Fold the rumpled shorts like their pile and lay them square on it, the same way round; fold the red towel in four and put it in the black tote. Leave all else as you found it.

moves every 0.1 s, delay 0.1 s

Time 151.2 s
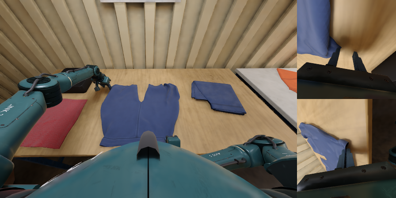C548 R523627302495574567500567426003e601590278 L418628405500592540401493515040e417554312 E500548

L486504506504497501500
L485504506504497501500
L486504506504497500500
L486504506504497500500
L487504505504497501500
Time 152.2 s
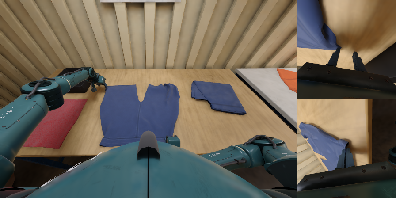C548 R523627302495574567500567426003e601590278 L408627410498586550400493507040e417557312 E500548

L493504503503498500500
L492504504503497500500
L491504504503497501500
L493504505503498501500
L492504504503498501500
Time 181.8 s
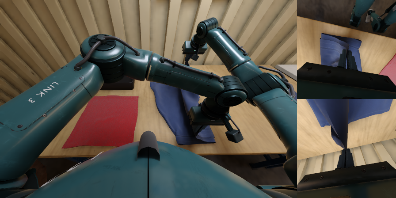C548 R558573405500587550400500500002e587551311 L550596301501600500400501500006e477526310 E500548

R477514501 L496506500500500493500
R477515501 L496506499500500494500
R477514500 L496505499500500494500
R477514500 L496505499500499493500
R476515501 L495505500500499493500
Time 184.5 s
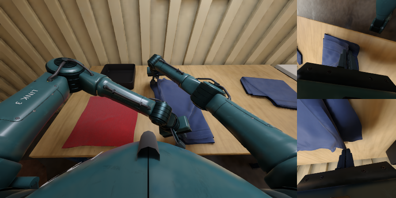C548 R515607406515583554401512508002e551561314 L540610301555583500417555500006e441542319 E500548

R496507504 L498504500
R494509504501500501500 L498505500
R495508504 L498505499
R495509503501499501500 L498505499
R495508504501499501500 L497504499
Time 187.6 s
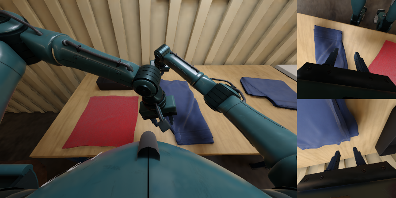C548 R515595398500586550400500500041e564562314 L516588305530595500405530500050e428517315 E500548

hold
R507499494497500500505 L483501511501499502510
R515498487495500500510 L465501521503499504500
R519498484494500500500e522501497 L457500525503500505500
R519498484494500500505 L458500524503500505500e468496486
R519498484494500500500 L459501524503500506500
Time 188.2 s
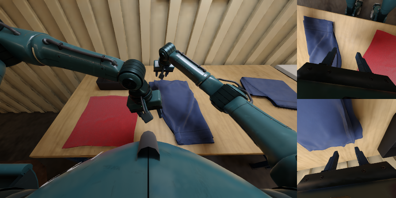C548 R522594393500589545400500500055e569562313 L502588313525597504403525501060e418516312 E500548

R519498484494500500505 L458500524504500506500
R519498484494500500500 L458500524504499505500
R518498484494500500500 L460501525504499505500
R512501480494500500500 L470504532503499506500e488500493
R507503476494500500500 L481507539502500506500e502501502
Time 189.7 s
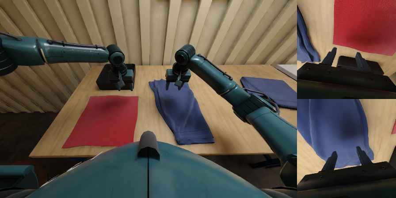C548 R535595362500598517400500500060e589567305 L468596362500599517400500500060e410522310 E500548

hold
hold
B500499500
B500494500
B500488500
B500482500
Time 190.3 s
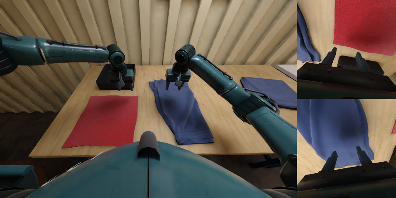C548 R536595362500599517400500500060e590567305 L468595362501599517400501500060e411521310 E500548

B500477500
B500472500
B501469501
B501466501
B500465500
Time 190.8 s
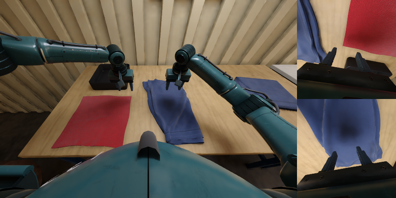C548 R535595362500598517400500500060e589567305 L468595362500598517400500500060e410521310 E500548

B500465500
B500466500
B500467501
B500470500
B501475500
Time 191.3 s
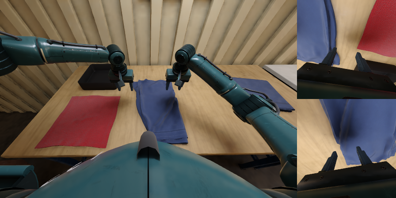C548 R535595362500599517400500500060e589567305 L468595362500599517400500500060e410521310 E500548

B501480500
B500485501
B500491500
hold
hold
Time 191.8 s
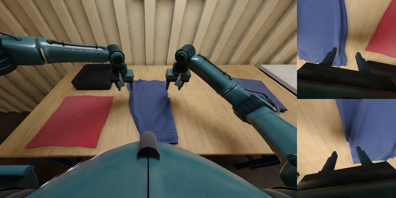C548 R535595362499598517400500500060e589567305 L468595362500599517400500500060e410521310 E500548

hold
hold
hold
hold
L509515507500500500488
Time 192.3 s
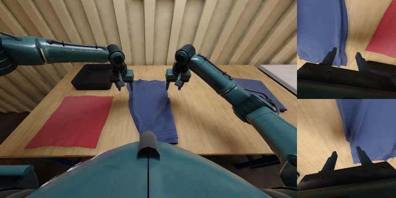C548 R535595362500599517400500500060e589567305 L468595362500599517400500500060e410521310 E500548

L518529514500500500476
L521536516
L519533515
L512528509
L505522504e509510503
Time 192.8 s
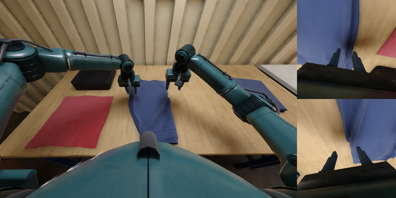C548 R535595362500599517400500500060e589567305 L476610369500599517400500500036e422532316 E500548

L500518501
L500516500500500500491
L498511499
L497504500500500500490
L497501500500500500490
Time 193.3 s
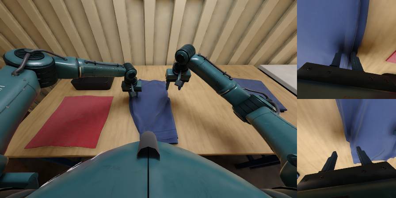C548 R535595362500599517400500500060e589567305 L476618369500599517400500500028e423535316 E500548

L497501500500500500490
L496501500500500500491
L496501500500500500493
L496501499500500500495
L496502499
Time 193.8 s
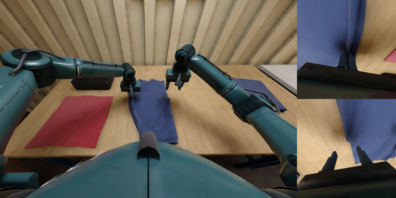C548 R535595362500598517400500500060e589567305 L475618370500599517400500500005e422535316 E500548

hold
hold
hold
L497501500
L495499499
L494498499
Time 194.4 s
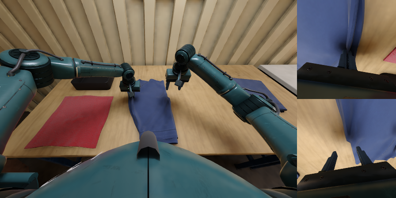C548 R535595362500598517400500500060e589567305 L474618370500598517400500500004e421535316 E500548

L493497499
L493498500
L493499500
L493500499
L493500499
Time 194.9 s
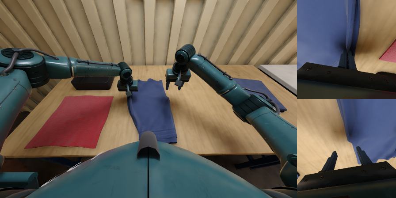C548 R535595362500599517400500500060e589567305 L471617369500599517400500500003e418534315 E500548

L495500499
hold
hold
R497513498497500502495 L500499500500500500511
R494526497495500503500 L500496500500500500532
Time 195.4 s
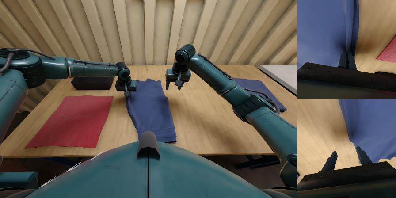C548 R535595362500599517400500500060e589567305 L469617369500599517400500500003e417534314 E500548

R491532497496500504500 L499490498
R490529499499500504500 L498485495499500499540
R491526500500499504500 L497491487497501495538e486493494
R494522500500499503500 L498500482495501492500
R497513500 L499504487496501494500
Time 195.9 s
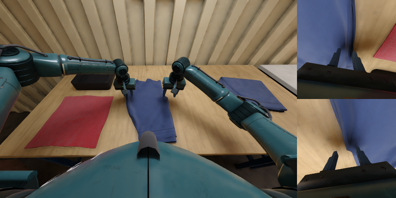C548 R531611362492599512400492499055e587575302 L468612365505599514400505501045e411532312 E500548

hold
hold
L500500500
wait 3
R500499500 L499500500
hold
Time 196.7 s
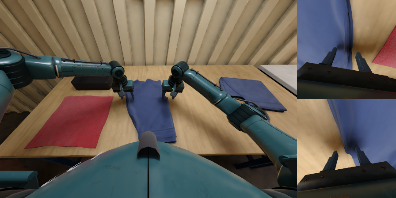C548 R530613361491599512400492499055e587575301 L468613362509599512400509501060e410532311 E500548

hold
hold
R500505500 L500505500
R500509501 L500509500
R500511501 L500511500
R500510501 L500510500
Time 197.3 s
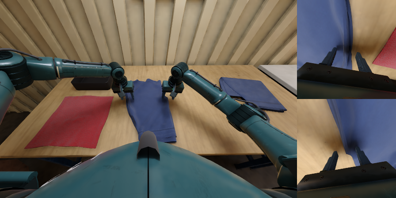C548 R530615362491599512400492499055e587576301 L468615362509599512400508501060e410534311 E500548

R500510501 L500510500
R500510501 L500509500
L500506500
hold
hold
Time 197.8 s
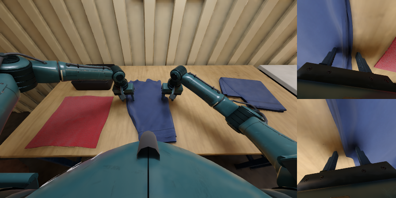C548 R530619362492599512400492499055e586577301 L468619363508599512400508501060e411536312 E500548

R498505500500500501492 L502505500500500499491
R496504500500500503484 L504504500500500498482
R494504500 L507504500499500496500
R493504500500499504486 L508504500499500496485
R491504500500499505500 L509504500500501496500
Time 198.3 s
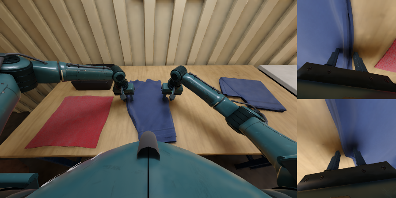C548 R529619362490599512401490499036e586578301 L468619363510599512400510501039e411536312 E500548

R492504500500499505492 L509504500500501495490
R492504500499499505500 L509504500500501493500
R493504500499500505490 L508504500500501493490
R491504500500500505500 L509504499
R492503500500500503492 L507503499500500498492
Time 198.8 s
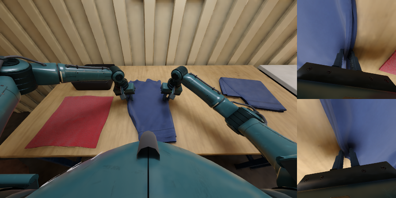C548 R527619363483598512401484498015e586579300 L472619363517598512402517502017e409538311 E500548

R493503500 L508503499
R494503500 L505503500499500499497
L503503500
hold
hold
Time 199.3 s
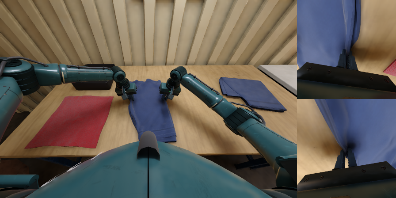C548 R525619362481597512402481498011e585579300 L474619363519597512402519502007e410539312 E500548

hold
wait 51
R498490500501500500500 L500491499501500501500
R498478500502500500500e501497502 L500479499502500501500e496484498
R499471500503500499495e504489506 L500471500503500501490e495480497
R500471499 L500470500e496481497
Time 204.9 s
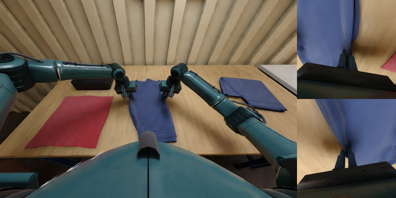C548 R524613362481597514402481497010e585578300 L474613362519597514402519503006e409535311 E500548

R500470500502500500500 L500470500502500500500
R500471500502500500500 L500471499502500500500
R500471500502500500500 L499471499503500501500
R500471500502500499500 L499471499
R500471500502500499500 L500471500502500501500
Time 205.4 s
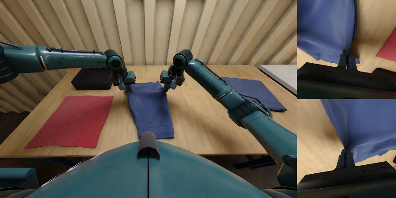C548 R524595362482597519402483497004e587571304 L474595362518597519402518503005e406525308 E500548

R499473500502500500500 L500473500502500501500
R500483500 L500483500502500500500
hold
hold
hold
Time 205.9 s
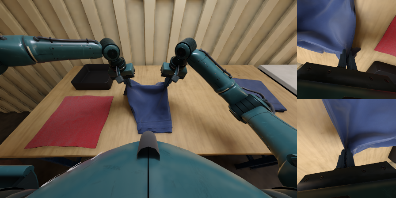C548 R524588362482596520402483496004e586568306 L474588362518596521402517504005e405522307 E500548

hold
hold
hold
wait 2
R500485499503500500500 L500485499502500500500e499490497
R500470499505500500500 L499471499504500500500e496483493
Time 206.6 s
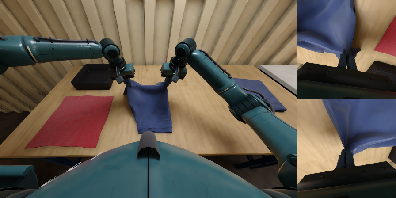C548 R524588362482596520402483496004e586568306 L474588362518596521402517504005e405522307 E500548

R500463498506500500500e507477507 L499464498506500500500
R500465498505500500500e509473506 L499465498506500501500
R501465499505500500500e509472505 L500465499505500501500
R501465499505500500500e509472504 L500465499505500500500
R500465498505500500500e507471504 L499465499506500500500
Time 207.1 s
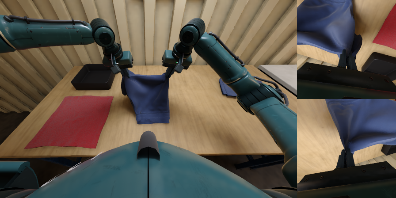C548 R524571361483594530402483494004e590557309 L474571361517594530401516505005e403513303 E500548

R500465498505500500500e505473503 L499465499506500500500
R501465498506500500500e504474502 L499465498505500500500
R500465499506500500500e505471501 L500465498505500500500
R500464499505500500500e503472501 L500465498505500500500
R501464498505500501500e500477501 L499465499506500500500
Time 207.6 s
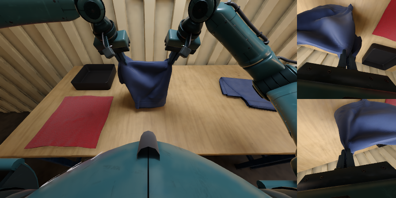C548 R524552360483590539401485493004e593541310 L474552360517590539402516507005e401505299 E500548

R501464498505500501500e501475499 L499465499506500500500
R501468498505500500500e502475498 L500468499505500500500
R500480499e502485498 L500480499503500501500
R500492500501500500500 L500492500
hold
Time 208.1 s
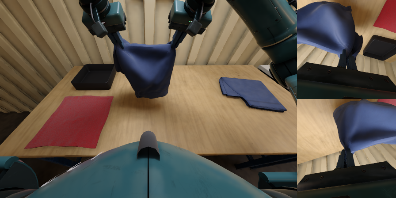C548 R525536359483587547402485492004e593530310 L474536359517587547401515508005e401500295 E500548

hold
hold
hold
hold
hold
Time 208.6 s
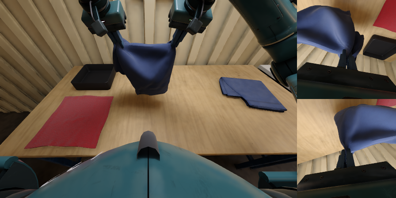C548 R525535359483587547402485492004e593530310 L474536359517587547401515508005e401499295 E500548

R500500500
hold
hold
hold
hold
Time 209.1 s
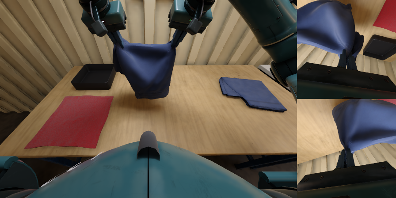C548 R525535359483587547402485492004e593530310 L474536359517587547401515508005e401499295 E500548

hold
hold
hold
hold
hold
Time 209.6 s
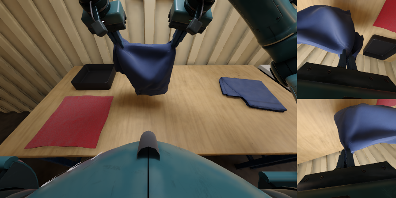C548 R525535359483587547402485492004e593530310 L474536359517587547401515508005e401499295 E500548

hold
R500500488 L500500488
R500500477e508495495 L499500477499500500500
R500499471499500500500e512489492 L499498472
R500498471e514485490 L500499472
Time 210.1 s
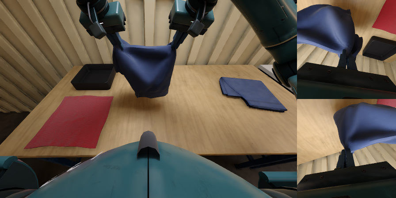C548 R525536355483587547402485492004e595529308 L473536355517587547401515508005e399499293 E500548

R500499472498500500500e511486491 L500500472499500500500
R500500472498500500500e508490493 L500500472498500500500
R499500472498500500500e506494495 L499499472
R499499474e507492494 L500499475499501500500
R500500484 L500500484499501500500
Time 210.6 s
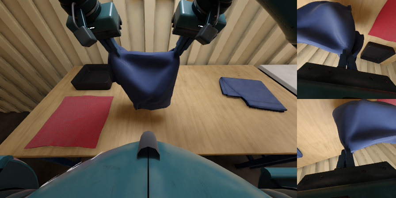C548 R525535338483588545401485492004e601522304 L473535338517588545401515508005e394497287 E500548

R500500495499500500500
hold
hold
hold
hold
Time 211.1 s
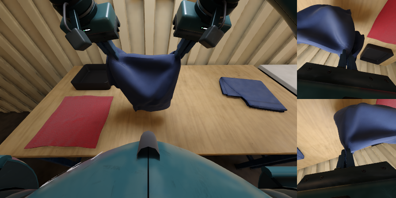C548 R525535336483588544401485492004e602522303 L473536336518588544402516508005e394497287 E500548

L500499500
L501499500
hold
hold
hold
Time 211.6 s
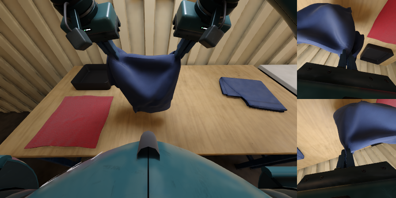C548 R525535336483588544401485492004e602522303 L474535336518588544402516508005e394497287 E500548

hold
hold
hold
B500498500
B500495499
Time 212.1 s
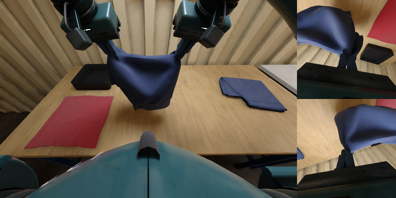C548 R525535336483588544401485492004e601522303 L474535336518588544402516508005e394497287 E500548

B501493499
B501491498
B501488498
B501486498
B502484498
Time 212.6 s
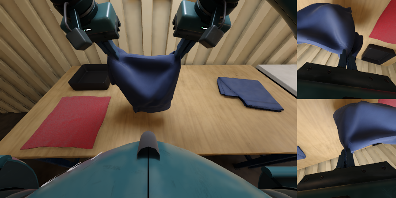C548 R525535336483588544401485492004e602522303 L474536336518588544402516508005e395497287 E500548

L500499500 B502482497
B502479497
B502477497
B502476496
B502474496
